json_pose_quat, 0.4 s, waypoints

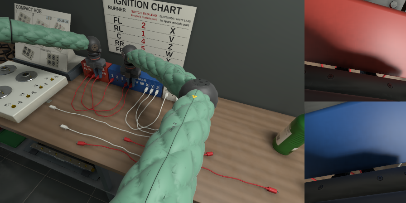R 954 19 57, 1 0 -100, -4 -100 0, 19. L 963 249 56, 1 0 -100, -4 -100 0, 19. Base. Camera 231 -292 663, 71 16 -69, 29 -96 7
{"right": {"position": [0.954, 0.019, 0.057], "rotation": [0.001, -1.000, 0.019, -0.006], "gripper": 0.019}, "left": {"position": [0.963, 0.249, 0.056], "rotation": [0.001, 1.000, -0.021, 0.006], "gripper": 0.019}, "base": [0.000, 0.000, 0.000]}

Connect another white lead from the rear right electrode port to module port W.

{"right": {"position": [0.927, -0.004, 0.092], "rotation": [0.000, -0.996, 0.084, -0.006], "gripper": 0.028}, "left": {"position": [0.936, 0.259, 0.092], "rotation": [0.001, 0.999, 0.046, 0.010], "gripper": 0.028}}
